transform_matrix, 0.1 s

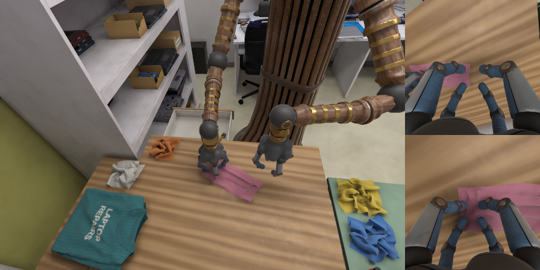R 658 85 800, 0 0 -100, 53 85 0, 43, tips 0 -31 179, 31 0 179, 0 31 179, -32 0 179. L 527 318 929, 0 0 -100, -82 57 0, 50, tips 0 35 179, 35 0 179, 0 -34 179, -35 0 179. Base. Camera 1010 542 1699, -38 -55 -74, -74 66 -11
right matrix: -0.846 0.533 0.004 0.658 0.533 0.846 0.000 0.085 -0.003 0.002 -1.000 0.800; gripper: 0.043; thumb: 0.000 -0.031 0.179; index: 0.031 0.000 0.179; middle: 0.000 0.031 0.179; ring: -0.032 0.000 0.179
left matrix: -0.573 -0.819 -0.001 0.527 -0.819 0.573 0.003 0.318 -0.002 0.003 -1.000 0.929; gripper: 0.050; thumb: 0.000 0.035 0.179; index: 0.035 0.000 0.179; middle: 0.000 -0.034 0.179; ring: -0.035 0.000 0.179
base: 0.000 0.000 0.000

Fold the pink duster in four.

right matrix: -0.846 0.533 0.004 0.657 0.533 0.846 0.000 0.085 -0.003 0.003 -1.000 0.796; gripper: 0.044; thumb: 0.000 -0.032 0.179; index: 0.032 0.000 0.179; middle: 0.000 0.032 0.179; ring: -0.032 0.000 0.178
left matrix: -0.573 -0.819 -0.001 0.527 -0.819 0.573 0.003 0.317 -0.002 0.003 -1.000 0.929
